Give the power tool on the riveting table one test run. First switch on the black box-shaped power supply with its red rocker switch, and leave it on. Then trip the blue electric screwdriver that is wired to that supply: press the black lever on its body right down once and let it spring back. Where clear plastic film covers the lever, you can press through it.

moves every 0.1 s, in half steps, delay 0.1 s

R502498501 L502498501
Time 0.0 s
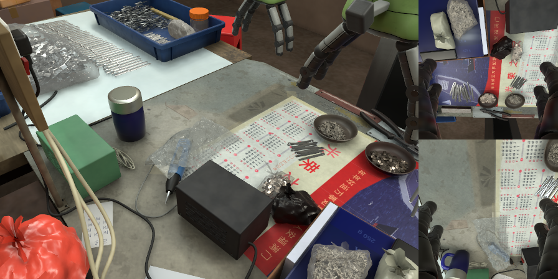C540 R533585441500600500565500424126t518426647i518574647m482574647r482426647e597539482 L548558333500600500435500576127t518574647i518426647m482426647r482574647e611516374

R502504501 L502502501
R502516501e498516499 L502514501e498516499
R502530501e498532499 L504530501e500532500
R502544501e498544499 L504546501e500544500
R502550501e500548500 L502550501e500548500
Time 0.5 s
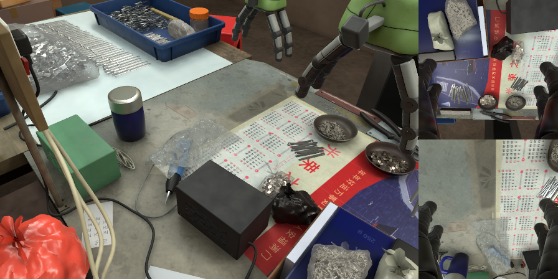C540 R533590441500600500565500424126t518426647i518574647m482574647r482426647e597542482 L549563333500600500435500576127t518574647i518426647m482426647r482574647e611519374

R501548502e500546500 L502548501e498546499
R501542502e498544499 L502542501e498544499
R502540501e498544499 L501540502e498542499
R502542501e498544499 L503542503e498542499
R502538501e498540499 L502538501e498540499
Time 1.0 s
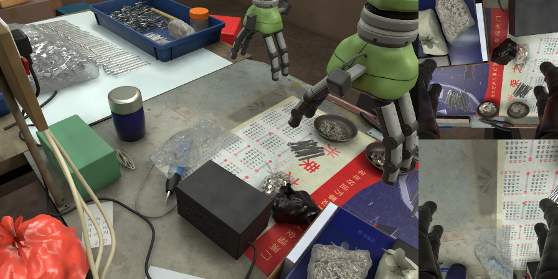C540 R533604441500600500565500424126t518426647i518574647m482574647r482426647e597557482 L548577333500600500435500576127t518574647i518426647m482426647r482574647e611534374

R502536501e498540499 L502536501e499538498
R502528501e497536497 L502526501e499532498
Re496520499 Le499518498
L502500501
hold
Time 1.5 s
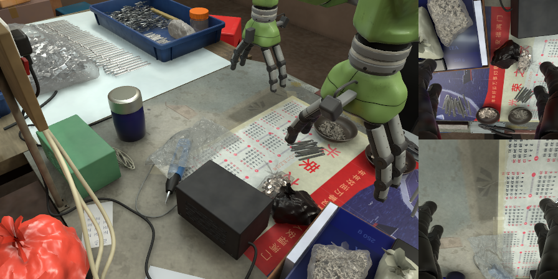C540 R533610441500600500565500424126t518426647i518574647m482574647r482426647e597564482 L548583333500600500435500576127t518574647i518426647m482426647r482574647e611541374

hold
hold
Rt500504500i500506497m500498499r500502499
Rt500505501i500518491m500492502r500508502
Rt500523506i500520489m500478506r500522506
Rt500535507i500520488m500478505r500522505
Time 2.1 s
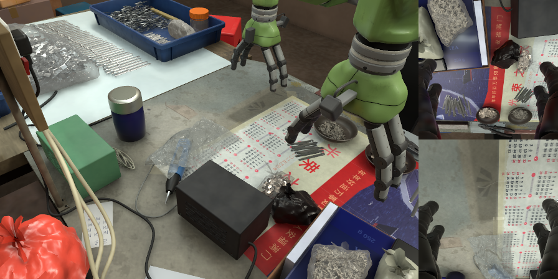C540 R533610441500600500565500424126t518430647i518580644m482571647r482429647e597564482 L548583333500600500435500576127t518574647i518426647m482426647r482574647e611541374

Rt500536504i500515488m500478503r500522503
Rt500540496m500478501r500522501
Rt500540490m500478500r500522500
Rt500538484m500478498r500522498
Rt500535477m500478496r500522496
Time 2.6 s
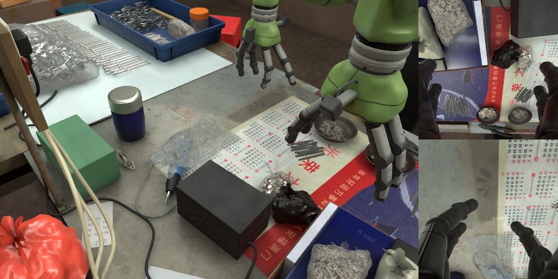C540 R533610441500600500565500424099t518487649i518602629m482537652r482463652e597564482 L548583333500600500435500576127t518574647i518426647m482426647r482574647e611541374

Rt500528472i500501500m500479495r500521495
Rt500519473m500484496r500516496
Rt500510481m500491498r500509498
Rt500504490
Rt500501494
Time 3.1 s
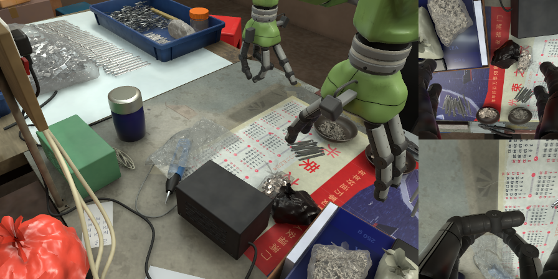C540 R533610441500600500565500424059t518530610i518604628m482509647r482491647e597564482 L548583333500600500435500576127t518574647i518426647m482426647r482574647e611541374

hold
Rt500499496
R504498501t500499496
Rt500499496
Rt500499497
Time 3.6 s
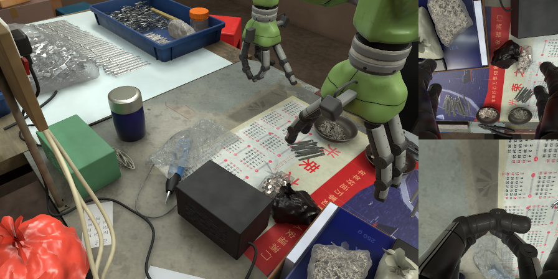C540 R533610441500600500565500424059t518529603i518604628m482508647r482492647e597564482 L548583333500600500435500576127t518574647i518426647m482426647r482574647e611541374

hold
R495498496
R481498486499498502500
R464498471497498503500
R450496457495496505500t500500501
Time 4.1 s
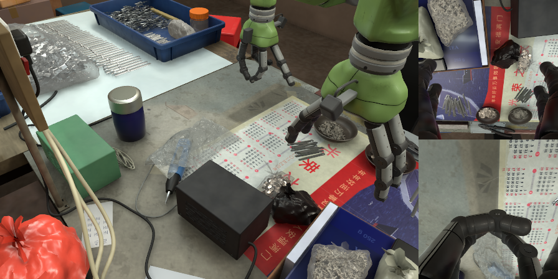C540 R530610439499600500566500425059t518528601i518604628m482508647r482492647e595564480 L548583333500600500435500576127t518574647i518426647m482426647r482574647e611541374

R438494448494494507500
R427494440493492509500
R424494436491492510500t500501501
R425494434490492512500t500501502
R426494432490490512500t500500501
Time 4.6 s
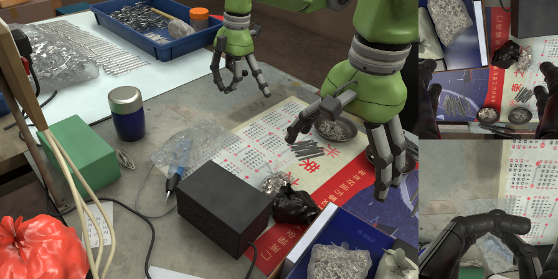C540 R509609421493600493571500429059t518529603i518604628m482508647r482492647e576563468 L548583333500600500435500576127t518574647i518426647m482426647r482574647e611541374

R427494432490490514500t500499498
R427496432488492513500t500499497
R428498430489492511500
R428500428490490512500
R431504427490490512500
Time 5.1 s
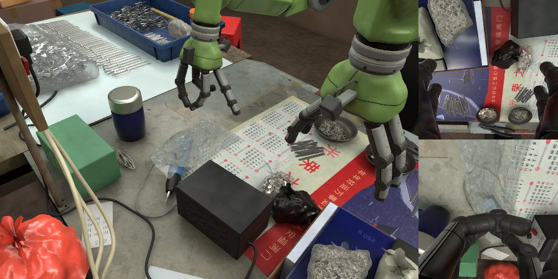C540 R489609402485598485576502436059t518528600i518604628m482508647r482492647e561558456 L548583333500600500435500576127t518574647i518426647m482426647r482574647e611541374

R436506431490492512500
R441506436491494510500
R453506445492496508500
R466504459494496507500t500500501
R482502476
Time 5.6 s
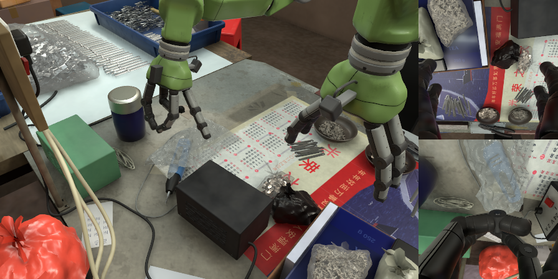C540 R474611386480596478580503440059t518528600i518604628m482508647r482492647e549550446 L548583333500600500435500576127t518574647i518426647m482426647r482574647e611541374

R494500490t500501502
hold
Rt500501502
Rt500500501
R500502500499500504500t500499498
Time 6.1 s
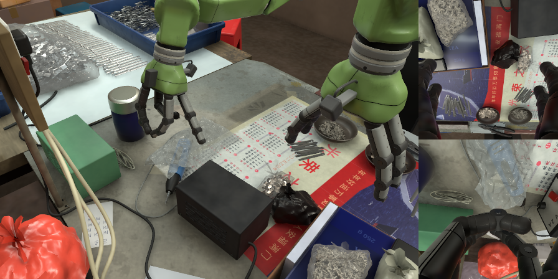C540 R473611384479595478580503440058t518529603i518604628m482508647r482492647e548549445 L548583333500600500435500576127t518574647i518426647m482426647r482574647e611541374

R495508496500500508500t500499497
R491514493500498515500
R490516491500498521500
R491520489501498525500
R489518487502498532500
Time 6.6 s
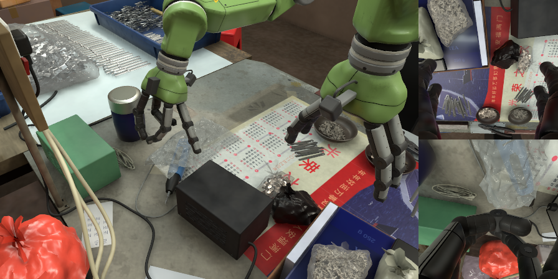C540 R469615382466591478579516441059t518528600i518604628m482508647r482492647e551553445 L548583333500600500435500576127t518574647i518426647m482426647r482574647e611541374

R494522486504498532500
R496526484502498532500t500500501
R501526482500498523500
R510526480501498513500
R514518481t500500501
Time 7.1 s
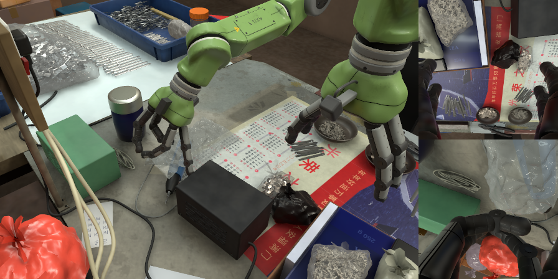C540 R468622377447582478575534443059t518528601i518604628m482508647r482492647e557557443 L548583333500600500435500576127t518574647i518426647m482426647r482574647e611541374

R516508486499500502500t500501502
R516500488
R517500490
R515500492t500499497i500503496
hold
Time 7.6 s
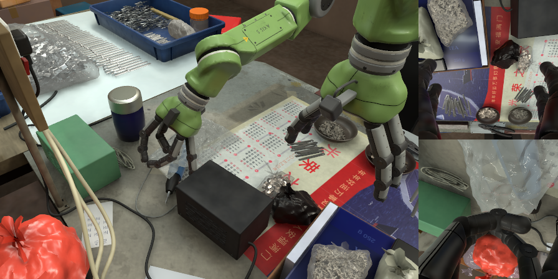C540 R471624374446581478575535443055t518529602i518600632m482508647r482492647e559558442 L548583333500600500435500576127t518574647i518426647m482426647r482574647e611541374

Ri500506494
hold
hold
R493492509
R484486520499502498500
R481476530498506491500t500500501i500507493
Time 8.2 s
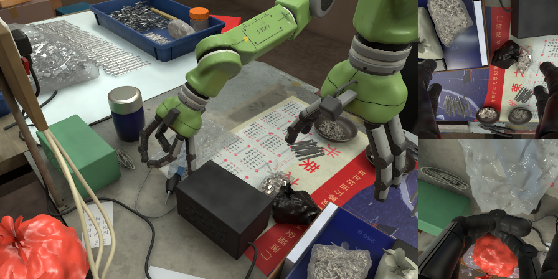C540 R470623375446582478575534443058t518528600i518602630m482508647r482492647e558558442 L548583333500600500435500576127t518574647i518426647m482426647r482574647e611541374

R484470537497510482500i500505495
R498468537497514474500i500502498
R515470535498518470500t500501502
R529474529498518470500i500499500 L504498501
R538480527498518470500t500501502
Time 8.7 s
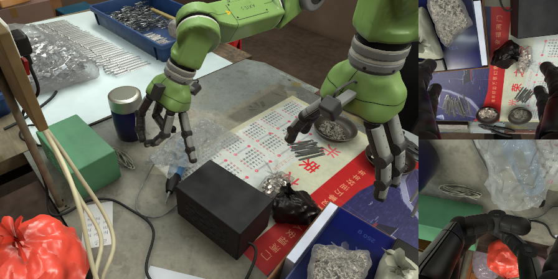C540 R471616384463591482572516432058t518529602i518603629m482508647r482492647e554555445 L548583333500600500435500576127t518574647i518426647m482426647r482574647e611541374

R545482525497516472500
R545486525497514474500t500499498i500504497
R540490519499510481500t500499497
R531494515499506487500i500503497
R521496508500504492500
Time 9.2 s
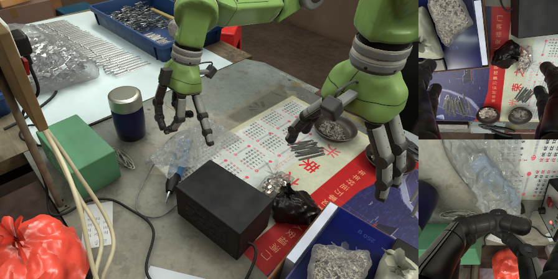C540 R482613389479596483566501425059t518528600i518604628m482508647r482492647e556556449 L548583333500600500435500576127t518574647i518426647m482426647r482574647e611541374

hold
hold
hold
Rt500501502i500496504m500500501r500500501
Rt500508511i500476517m500499503r500501503
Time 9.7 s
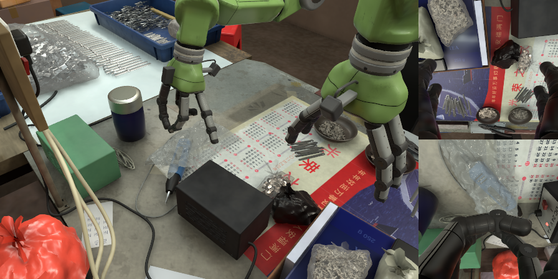C540 R482613390480597483565500424059t518528600i518604628m482508647r482492647e556556449 L548583333500600500435500576127t518574647i518426647m482426647r482574647e611541374

Rt500513522i500441528m500500506r500500506
Rt500511525i500422524m500501506r500499506
Ri500430511m500500505r500500505
Rt500502506
Rt500503498i500464500m500498501r500502501
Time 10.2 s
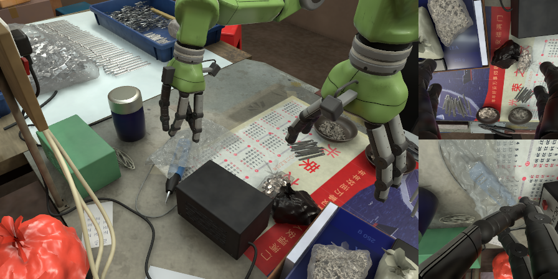C540 R483613390480597483565500424000t518536634i518548656m482511655r482489655e556556449 L548583333500600500435500576127t518574647i518426647m482426647r482574647e611541374

Rt499500499i500476500m500497499r500503499
Rt497496502i500468493m500491492r500509492
Rt488479511i500463474m500496476r500504476
Rt484468512i500472456m500499460r500501460
Rt487470511i500480454m500504460r500496460
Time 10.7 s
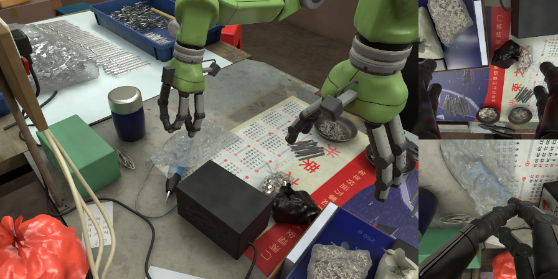C540 R483613390480597483565500424000t507517645i518520639m482506635r482494635e556556449 L548583333500600500435500576127t518574647i518426647m482426647r482574647e611541374

Rt495484504i500491468m500505474r500495474
Rt497493500i500503492m500500488r500500488
Ri500502498m500503496r500497496
Ri500501499
R502504494
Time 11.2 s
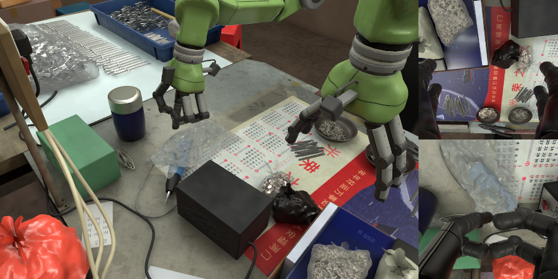C540 R483613390480597483565500424000t500498648i518513608m482510608r482490608e556556449 L548583333500600500435500576127t518574647i518426647m482426647r482574647e611541374

R503512482t500500499i500499500m500501500r500499500
R502524469t500501499
R502538461
R503544466i500499500
R504540478t500501500
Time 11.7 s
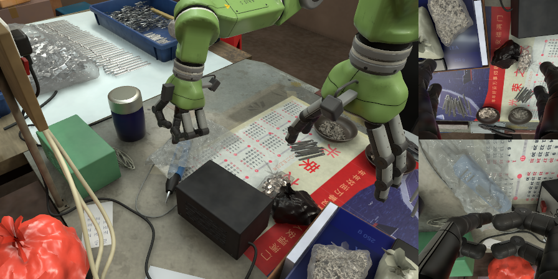C540 R483621382481597484565500424000t500499647i518512608m482511608r482489608e553553443 L548583333500600500435500576127t518574647i518426647m482426647r482574647e611541374

R503532490
R502522499
R503516503
R503514503
R504514501
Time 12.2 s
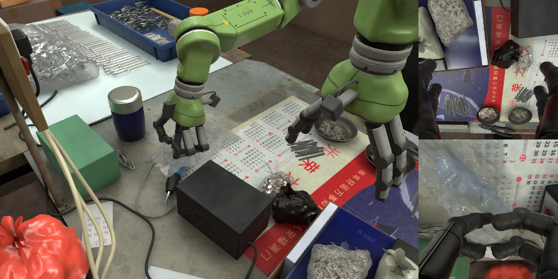C540 R483627380480597483565500424000t500500647i518512608m482511608r482489608e552553442 L549583333500600500435500576127t518574647i518426647m482426647r482574647e611541374

hold
hold
R503508503t501497502
hold
Rt501495502
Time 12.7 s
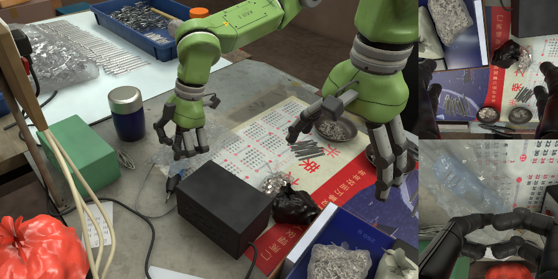C540 R483628380480596483565500424000t500503645i518512608m482511608r482489608e552552441 L549583333500600500435500576127t518574647i518426647m482426647r482574647e611541374

R503500503t501495503
R503494503t501494503
R503486505
R503482505t501496502
R505470505
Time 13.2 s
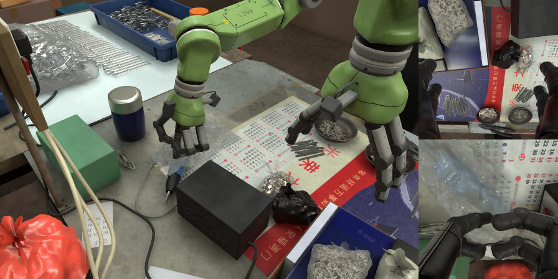C540 R483626380480597483565500424000t501498648i518512608m482511608r482489608e553553442 L548583333500600500435500576127t518574647i518426647m482426647r482574647e611541374

R507452506t499502499
R519440515
R529430524
R542430535
R551436541t500501500
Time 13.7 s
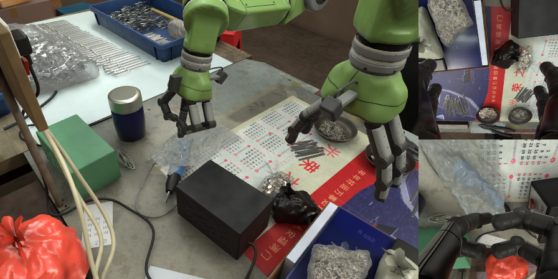C540 R487612384480596483565500424000t500499647i518512608m482511608r482489608e557555446 L548583333500600500435500576127t518574647i518426647m482426647r482574647e611541374

R552450544 L501498502
R547462540
R537474531
R527482522
R515490513
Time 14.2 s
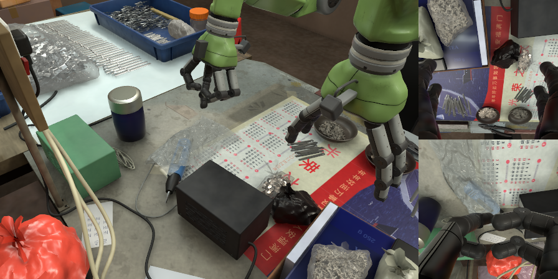C540 R499600395480596483565500424000t500500647i518512608m482511608r482489608e568561455 L548583333500600500435500576127t518574647i518426647m482426647r482574647e611541374

hold
hold
hold
Ri500499501m500500501
Rt502491503i500502510m500503510r500498510
Rt506469507i500517529m500517529r500483529
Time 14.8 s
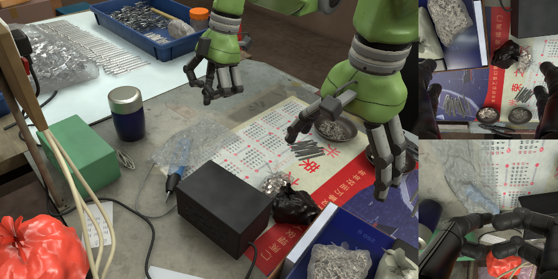C540 R500600395480597483565500424000t500500647i518512608m482511608r482489608e568561455 L548583333500600500435500576127t518574647i518426647m482426647r482574647e611541374

Rt512448505i500544538m500544538r500456538e502494501
Rt514445499i500553527m500553527r500447527
Rt510457493i500545509m500545509r500455509
Rt506475493i500524499m500524499r500476499
Rt504489496
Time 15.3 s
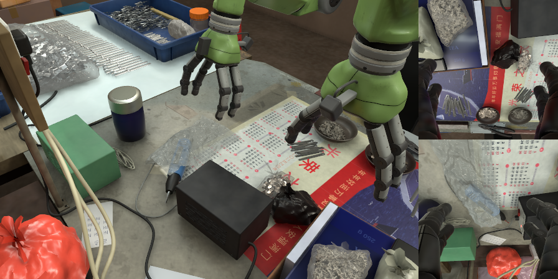C540 R500600395480597483565500424111t515437651i518564648m482564648r482436648e568560455 L548583333500600500435500576127t518574647i518426647m482426647r482574647e611541374

hold
hold
Rr500499500
hold
hold
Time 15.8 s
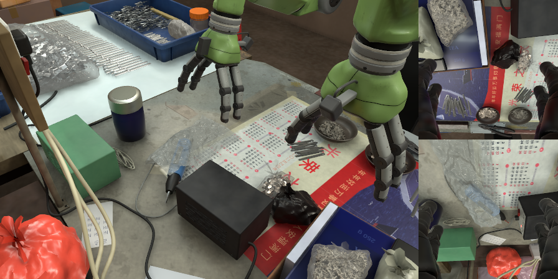C540 R500600395480597483565500424126t519426647i518574647m482574647r482426646e568560455 L548583333500600500435500576127t518574647i518426647m482426647r482574647e611541374

hold
hold
hold
hold
hold
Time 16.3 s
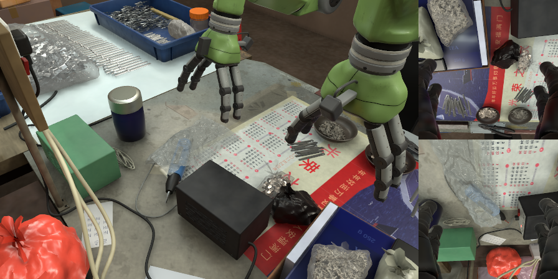C540 R500600395480597483565500424126t519426647i518574647m482574647r482426646e568560455 L548583333500600500435500576127t518574647i518426647m482426647r482574647e611541374

hold
hold
hold
hold
hold
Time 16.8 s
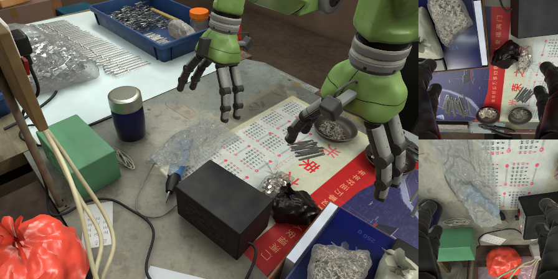C540 R500600395480597483565500424126t519426647i518574647m482574647r482426646e568560455 L548583333500600500435500576127t518574647i518426647m482426647r482574647e611541374

done
